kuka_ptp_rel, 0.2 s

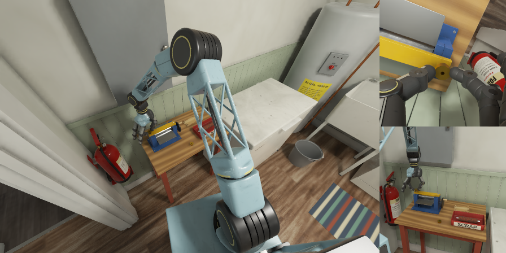R joints -5 44 26 97 -26 45 -82, 702 275 163, 0 0 -100, -57 82 0, 21, tips 0 -24 176, 30 95 176, 0 21 178, -30 95 176. Torso joints 568. Camera 16 183 917, 64 -18 -75, -27 -96 0

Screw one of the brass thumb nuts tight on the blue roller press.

PTP_REL {A1 -3.43, A2 -0.98, A3 -4.94, A4 -0.01, A5 4.98, A6 -1.10, A7 17.41}
GRIP(6.6)
